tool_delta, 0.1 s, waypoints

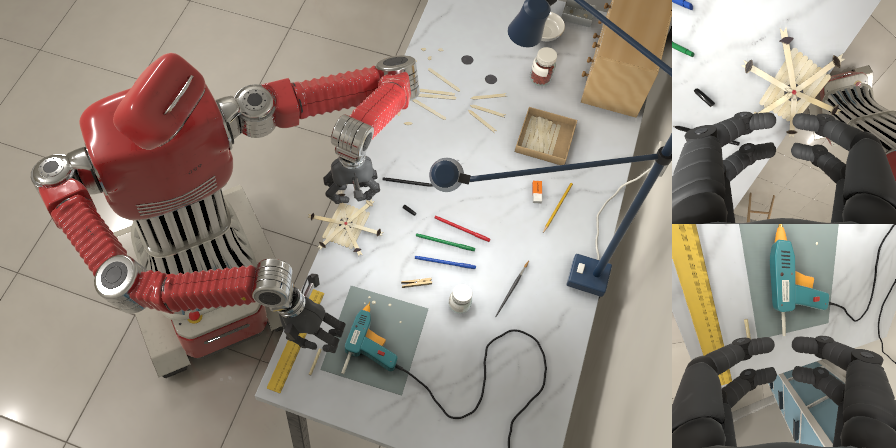R -47 1654 669, 41 90 -15, 84 -44 -32, 16, tips 18 -16 131, 18 16 130, -18 16 131, -18 -16 130. L 14 1670 1049, 0 100 0, -99 -1 -15, 15, tips 18 16 130, 18 -16 131, -18 -16 131, -18 16 131. Camera 1767, -1 86 50, 100 1 0

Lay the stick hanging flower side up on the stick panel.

R500500500501501500501t500500500i500500500m500500500r500500500 L502498496500500500499t500500500i500500500m500500500r500500500
